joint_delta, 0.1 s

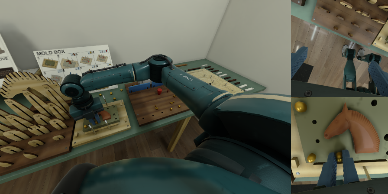R joints 88 10 -93 87 88 -86 78, 444 23 35, 0 0 -100, -2 -100 0, 12. L joints -25 135 37 90 130 -93 25, 438 325 298, 0 0 -100, 0 -100 0, 110. Torso joints 372. Base. Head -31 43. Camera 100 -43 436, 62 -38 -68, -52 -85 0

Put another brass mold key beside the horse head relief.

R495499497499495504500488 B500500500 E501500
